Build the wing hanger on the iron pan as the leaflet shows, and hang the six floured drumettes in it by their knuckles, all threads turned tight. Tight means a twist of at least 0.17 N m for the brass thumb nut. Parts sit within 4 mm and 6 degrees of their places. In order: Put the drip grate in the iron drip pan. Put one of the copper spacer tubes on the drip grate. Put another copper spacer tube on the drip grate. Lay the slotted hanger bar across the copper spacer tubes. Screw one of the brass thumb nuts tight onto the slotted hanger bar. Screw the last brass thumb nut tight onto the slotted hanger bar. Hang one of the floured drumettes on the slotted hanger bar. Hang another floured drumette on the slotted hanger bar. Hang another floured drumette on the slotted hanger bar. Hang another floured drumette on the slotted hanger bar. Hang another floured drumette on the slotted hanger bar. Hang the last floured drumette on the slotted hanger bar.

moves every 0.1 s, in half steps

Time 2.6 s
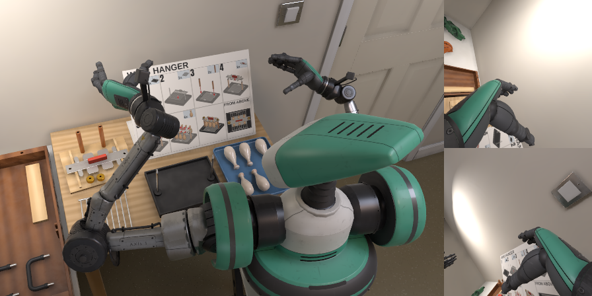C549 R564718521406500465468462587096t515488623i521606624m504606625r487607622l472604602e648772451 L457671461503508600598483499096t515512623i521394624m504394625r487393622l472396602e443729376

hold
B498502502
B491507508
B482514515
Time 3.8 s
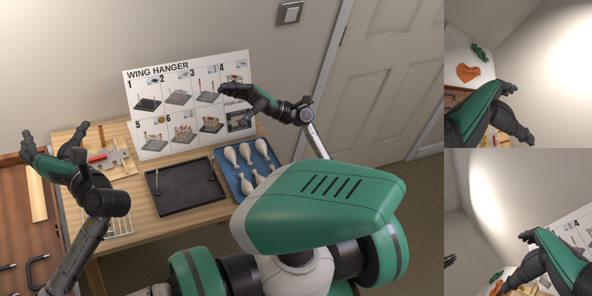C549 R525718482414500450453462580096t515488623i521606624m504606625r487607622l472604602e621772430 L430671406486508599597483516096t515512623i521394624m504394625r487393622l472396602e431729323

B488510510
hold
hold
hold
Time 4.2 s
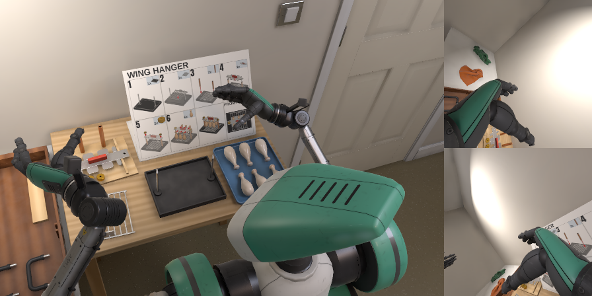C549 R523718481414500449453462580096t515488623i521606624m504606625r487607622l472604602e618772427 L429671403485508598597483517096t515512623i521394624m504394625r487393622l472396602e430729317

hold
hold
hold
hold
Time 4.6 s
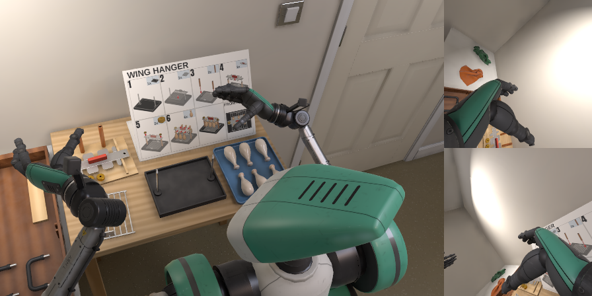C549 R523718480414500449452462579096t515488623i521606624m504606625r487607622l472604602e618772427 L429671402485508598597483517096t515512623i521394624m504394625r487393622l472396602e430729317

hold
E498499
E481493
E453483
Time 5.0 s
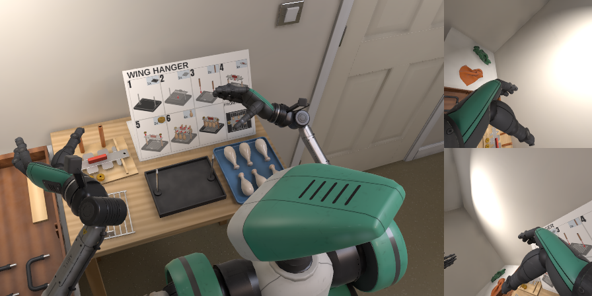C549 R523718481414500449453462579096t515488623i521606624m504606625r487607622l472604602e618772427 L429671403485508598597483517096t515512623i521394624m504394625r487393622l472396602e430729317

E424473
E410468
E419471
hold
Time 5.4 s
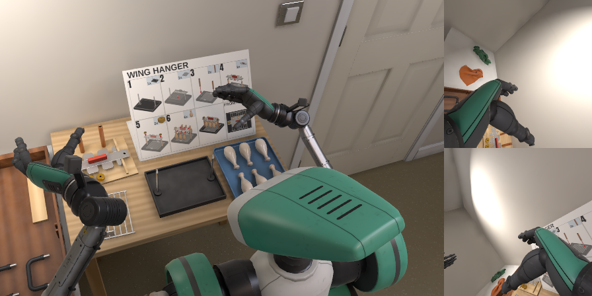C549 R523718481414500449453462579096t515488623i521606624m504606625r487607622l472604602e618772427 L429671403485508598597483517096t515512623i521394624m504394625r487393622l472396602e430729317

hold
hold
hold
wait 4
Lr500504501
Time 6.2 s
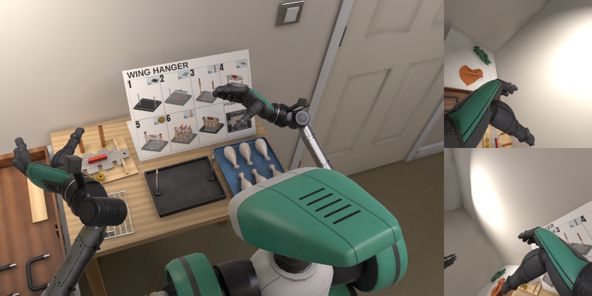C549 R523718481414500449453462579096t515488623i521606624m504606625r487607622l472604602e618772427 L429671403485508598597483517096t515512623i521394624m504394625r487393622l472396602e430729317

Li501500500m501500500r500524499l501512505
Li502500500m502500500r501558481l505543504
Li502500500r502559455l507563480
Lr502538451l505550456
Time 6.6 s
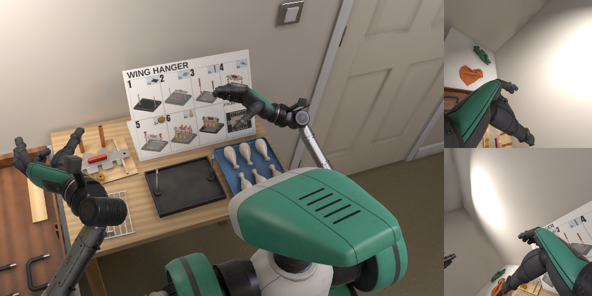C549 R523718481414500449453462579096t515488623i521606624m504606625r487607622l472604602e618772427 L429671403485508598597483517096t515512623i523395624m506394625r488450603l476440605e430729317

Lr502511468l503522458
hold
hold
L499502502r500500498l501500498
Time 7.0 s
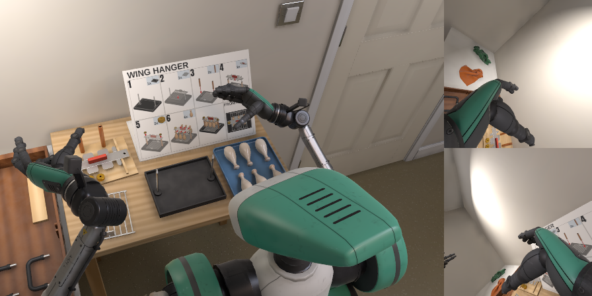C549 R523718481414500449453462579096t515488623i521606624m504606625r487607622l472604602e618772427 L429671403485508598597483517096t515512623i523394624m506394625r490461571l479462563e430729317

L487520516490500501500r500499495l500499496
L463558544470502504500r500499496l500499497
L435612574447506506500r500500498
L420660586431508506500r500500499
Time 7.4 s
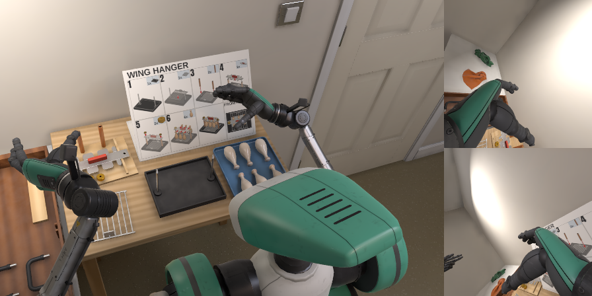C549 R523718480414500449453462579096t515488623i521606624m504606625r487607622l472604602e618772427 L422682410486526596598488518096t515512623i523394624m506394625r490460567l479461560e431730317

L420682577427510509500e503520499
L438668553437510507500e504520502
L462616528459508505500e503516499
L485554510480504503500e501506498
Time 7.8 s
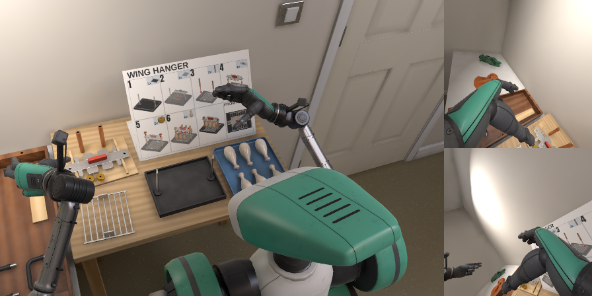C549 R523718481414500449453462580096t515488623i521606624m504606625r487607622l472604602e618772427 L410715421490562578599499514096t515512623i523394624m506394625r490460566l479461560e431733317

L497514501
hold
hold
hold
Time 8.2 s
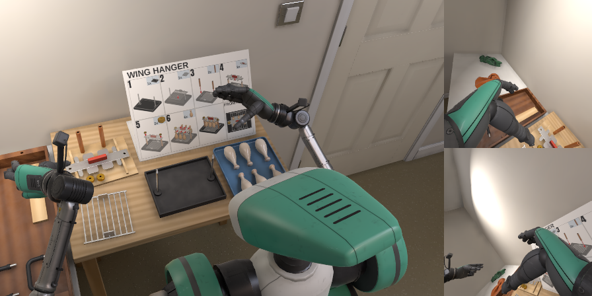C549 R523718481414500449453462579096t515488623i521606624m504606625r487607622l472604602e618772427 L409717421490564576599500513096t515512623i523394624m506394625r490460566l479461560e431734317

R505502525497512494500
R511504551491522486500
R517504570489530483500
R516504577487534482500
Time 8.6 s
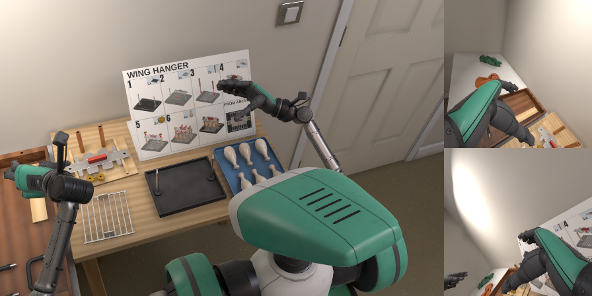C549 R525719491408505462462471588096t515488623i521606624m504606625r487607622l472604602e622768429 L409717421490564576599500513096t515512623i523394624m506394625r490460566l479461560e431734317

R515504578488536480500
R515504578488536480500
R516504577490534481500
R517504575488534480500
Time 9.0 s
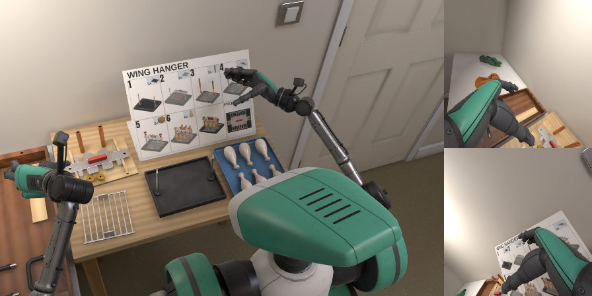C549 R528720508403516484482482597096t515488623i521606624m504606625r487607622l472604602e628759434 L409717421490564576599500513096t515512623i523394624m506394625r490460566l479461560e431734317

R519506567488534480500
R523508558488536480500
R530512541488536480500
R538512530488536480500
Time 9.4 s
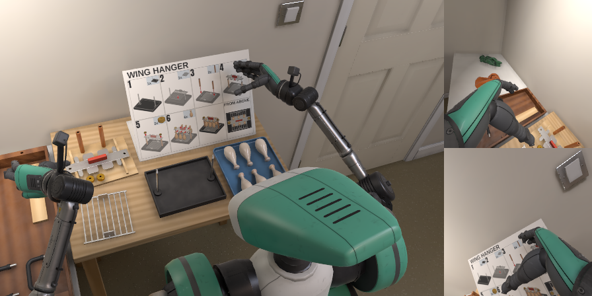C549 R533723520404529507504492600096t515488623i521606624m504606625r487607622l472604602e629753437 L409717421490564576599500513096t515512623i523394624m506394625r490460566l479461560e431734317

R547518514488536480500
R552518501488536480500
R559522487487536482500
R565524476487534482500
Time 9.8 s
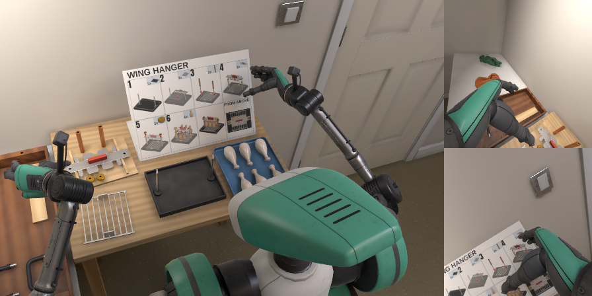C549 R545727520413542527529498596096t515488623i521606624m504606625r487607622l472604602e633753436 L409717421490564576599500513096t515512623i523394624m506394625r490460566l479461560e431734317

R569528469488534480500
R569528464486534479500
R568528462486534479500e539484482
R567528464486532479500
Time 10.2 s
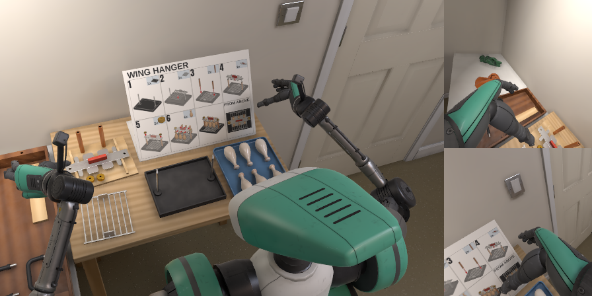C549 R559733514428556542551500586096t515488623i521606624m504606625r487607622l472604602e641751432 L409717421490564576599500513096t515512623i523394624m506394625r490460566l479461560e431734317

R563526468487530482500
R553524474488526484500
R532516483492516489500
R513508493
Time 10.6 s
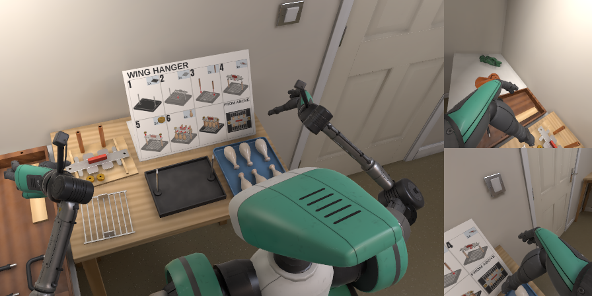C549 R569737510441564549564500577096t515488623i521606624m504606625r487607622l472604602e646749430 L409717421490564576599500513096t515512623i523394624m506394625r490460566l479461560e431734317

hold
hold
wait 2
L500502500498500499500
L501506503496504498500
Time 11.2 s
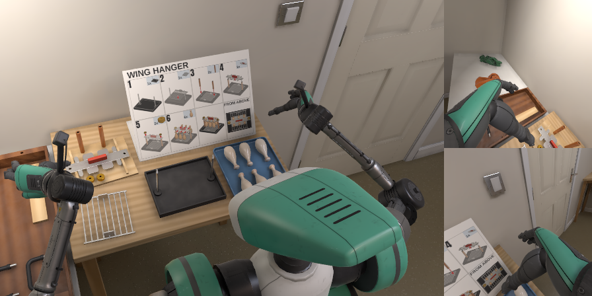C549 R569737510441564549564500577096t515488623i521606624m504606625r487607622l472604602e646749430 L409718421490565576599500513096t515512623i523394624m506394625r490460566l479461560e431733317

L501512507494506499500e499506506
L501518510490510497500e499510511
L504524514488514498500e499510515
L506530519483518498500e498510517
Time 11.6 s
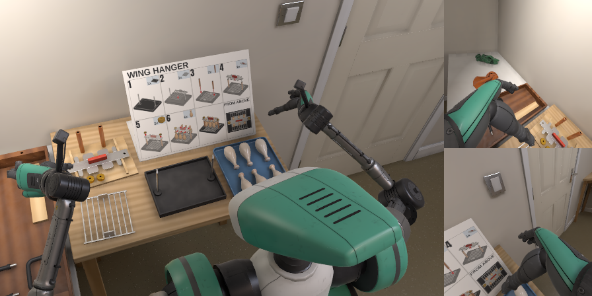C549 R569737510441564549563500577096t515488623i521606624m504606625r487607622l472604602e646749430 L410722424497570571600499505096t515512623i523394624m506394625r490460566l479461560e431735318

L510536524481522497500e497510523
L513538527479526498500e496510525
L518544530479530498500e496512528
L522542535478534499500e496510532
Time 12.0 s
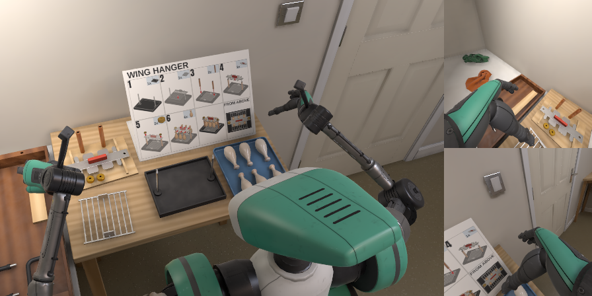C549 R569737510441564548563500577096t515488623i521606624m504606625r487607622l472604602e646749430 L413731429511580559599496487096t515512623i523394624m506394625r490460566l479461560e430737323

L529542538476538498500e495506538
L533540540475542500500e494502540
L537540540476544503500e495500543
L539536541477548506500e495496543
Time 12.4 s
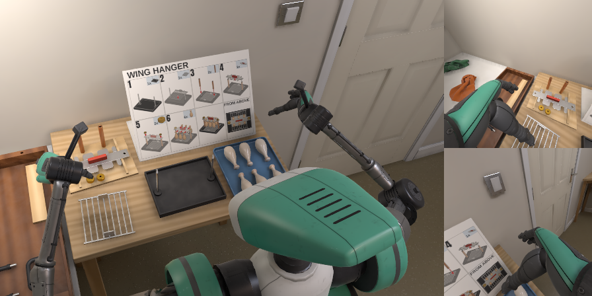C549 R569737510441564549564500577096t515488623i521606624m504606625r487607622l472604602e646749430 L421739436524589539591493460096t515512623i523394624m506394625r490460566l479461560e429737331

L542532541477550508500e494490545
L541528538479550509500e495486543
L540524535478548511500e495482543
L535518532480548512500e497474544
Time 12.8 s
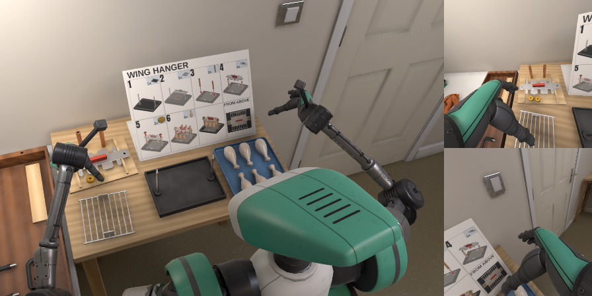C549 R569737510441564549564500577096t515488623i521606624m504606625r487607622l472604602e646749430 L429745443528595515573489432096t515512623i523394624m506394625r490460566l479461560e428735340

L530514528482546513500e497472539
L525510525483544514500e498470533
L521508520485540515500e499470531
L514502517485538515500e500470525
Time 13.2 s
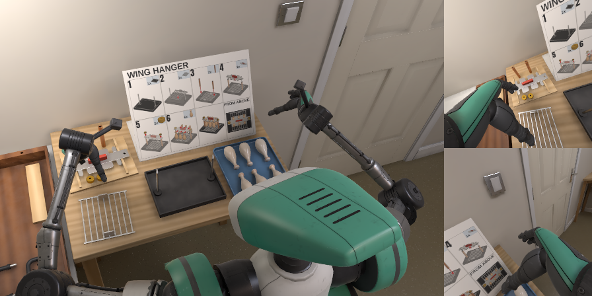C549 R569737510441564549563500577096t515488623i521606624m504606625r487607622l472604602e646749430 L433748447520598496551486415096t515512623i523394624m506394625r490460566l479461560e428729348

L508500511488534514500e500470521
L504498509489528512500e501470519
L501498507492524511500e501472512
L500496504493520510500
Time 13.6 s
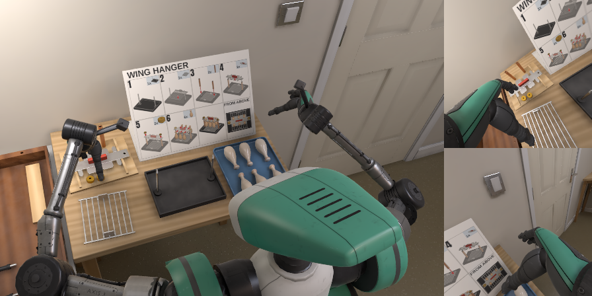C549 R569737510441564549563500577096t515488623i521606624m504606625r487607622l472604602e646749429 L433747448510598485534483408096t515512623i523394624m506394625r490460566l479461560e428723352

L496498503493516508500e501482507
L497498501494510506500
L497496501498506504500
hold
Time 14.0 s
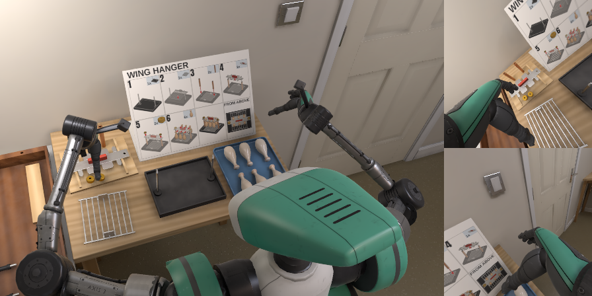C549 R569737510441564548563500577096t515488623i521606624m504606625r487607622l472604602e646749430 L433747448506598482529481406096t515512623i523394624m506394625r490460566l479461560e428720354

hold
hold
L500504500i500502501
L500510500t500494502i500506502m500503501l500500499
L500514500t500498501i500504501m500502500
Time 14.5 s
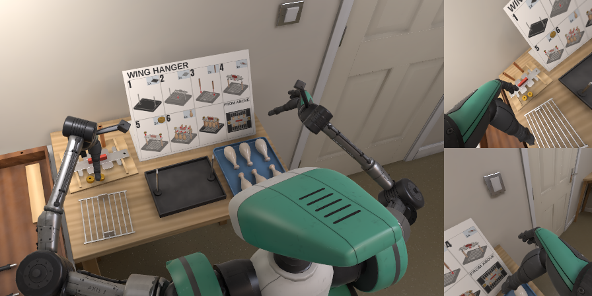C549 R569737510441564548563500577096t515488623i521606624m504606625r487607622l472604602e646749430 L433748448506598482529481406096t515510624i523398626m506395626r490460566l479461559e428721354

L500514500t500495501i500505500m500504500
L500512500t500496500m500504499
L500512500t500495501i501504500m500504500l500500501
L501512498m500505500
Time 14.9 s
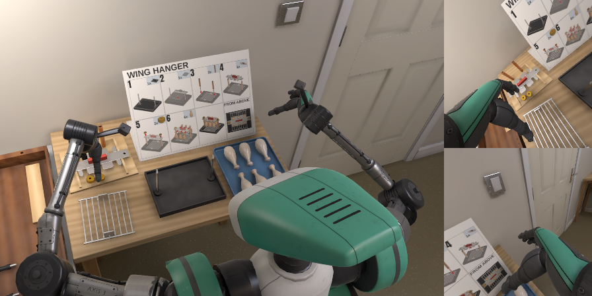C549 R569737510441564548563500577096t515488623i521606624m504606625r487607622l472604602e646749430 L433751448506598482529481406089t515505624i524403625m506400625r490460566l479461560e428722353

L501514498t500498500i500505500m500505500
L500514500m500505500
L500514500t500497499i500504500m500505500
L500512500i500503500m500505500
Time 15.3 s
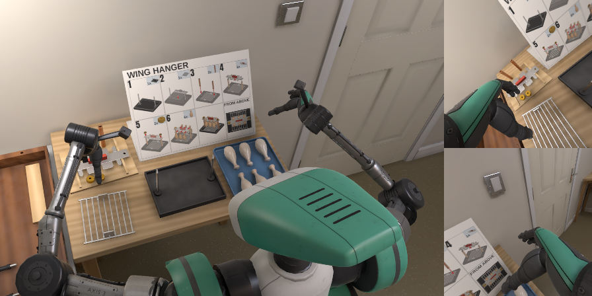C549 R569737510441564548563500577096t515488623i521606624m504606625r487607622l472604602e646749430 L433754448506598482529481406080t515502625i524408626m506406625r490460566l479461560e428723352

L498512499t500496500i500505500m501505500
L498512499t500495500m501505500
L500514500i500505500m500505500
L502514501499500502500t500496500m500505500e499496497
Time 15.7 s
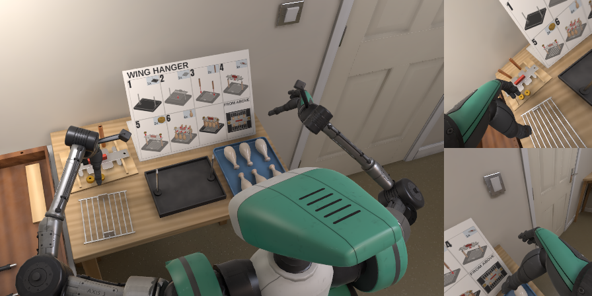C549 R569737510441564548563500577096t515488623i521606624m504606625r487607622l472604602e646749430 L433757448506598482529481406069t516497625i523414625m506413625r490460566l479461560e428723352

L500512500t499496500i500505500m500505500
L500510500t499496500m500504500
L501512498t500496500i500505500m500505500
L501514498t500496500m500504500
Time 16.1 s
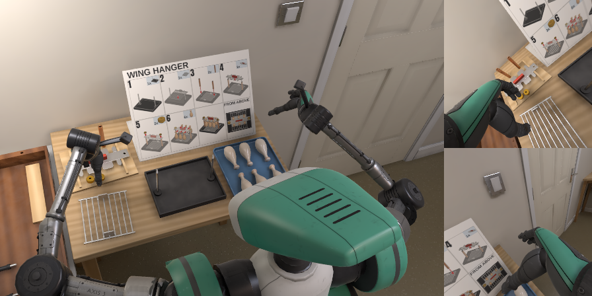C549 R569737510441564548563500577096t515488623i521606624m504606625r487607622l472604602e646749430 L433759448505598482529481406059t515492625i523419625m506418625r490460566l479461560e428723351

L500514500t500493500i500505500m500505500
L500514500t500496500m500504500
L500512500t500496500i500505500m500505500
L500512500t500496500
